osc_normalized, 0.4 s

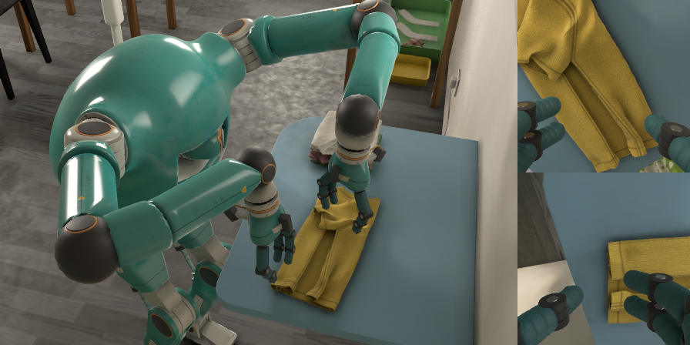R 443 -147 87, 19 4 -98, -20 98 1, 32, tips 0 -25 146, 12 24 147, -12 24 147. L 493 8 128, -1 -1 -100, 92 -38 -1, 66, tips 0 42 145, 12 -42 146, -12 -40 146. Base. Camera 840 -774 976, -43 61 -66, 82 57 0

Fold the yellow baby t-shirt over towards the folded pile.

[0.001, 0.013, -0.009, 0.015, 0.012, 0.007, 0.49, 0.000, 0.000, 0.000, 0.000, 0.000, 0.000, 0.000, 0.000, 0.000, 0.144, -0.126, -0.036, -0.010, 0.028, -0.355, 0.42, 0.000, -0.090, 0.001, 0.000, 0.081, 0.000, 0.000, 0.062, 0.000, 0.000, 0.000, 0.000]
